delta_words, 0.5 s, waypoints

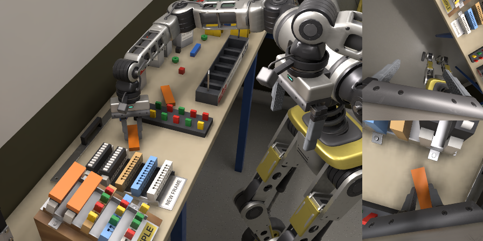R -149 858 963, 3 98 -20, -99 0 -14, 30. L 206 514 608, 0 100 0, -32 0 95, 110. Base. Camera 1735, 0 64 77, 100 0 0

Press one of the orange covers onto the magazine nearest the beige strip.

R left 6 up 79 near 25 cw 5 close 30
